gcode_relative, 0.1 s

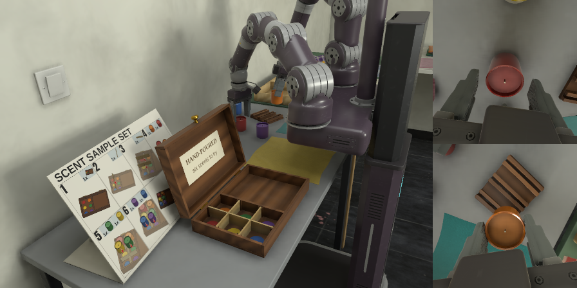R 354 -302 130, 23 13 -96, 50 -87 1, 51. L 449 -125 65, 0 0 -100, -34 -94 0, 69. Base. Camera -225 1129 650, 48 -75 -45, -86 -51 -6

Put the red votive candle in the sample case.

T1 G91 G1 X0.0 Y0.0 Z0.0 A0.0 B0.0 C0.0 S41.1
T2 G91 G1 X0.5 Y0.2 Z-3.8 A0.0 B0.0 C0.0 S68.2
